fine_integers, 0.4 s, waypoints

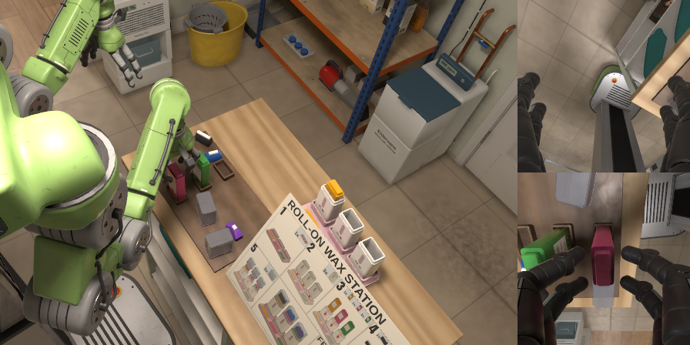R 368 12 134, 0 0 -100, -100 8 0, 36, tips 19 -26 147, 18 26 147, -18 26 147, -18 -26 146. L 392 348 195, 0 0 -100, 42 -91 0, 126, tips 18 74 147, 18 -74 147, -18 -74 147, -18 74 147. Base. Camera 14 -590 1133, 42 38 -82, 77 -63 10
36757,1220,13359,-21358,23039,-35,3597,1874,-2595,14688,1842,2602,14655,-1842,2618,14691,-1842,-2609,14643,39213,34806,19482,-30659,-6836,-13,12610,1843,7400,14657,1842,-7407,14654,-1842,-7407,14654,-1842,7407,14654,0,0,0

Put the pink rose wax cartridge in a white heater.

36801,1253,12237,-21343,23021,-48,3615,1873,-2554,14642,1842,2647,14650,-1842,2558,14645,-1842,-2558,14638,39212,34809,19484,-30653,-6834,-9,12610,1842,7400,14657,1842,-7407,14654,-1842,-7407,14654,-1842,7407,14654,-10,-7,0
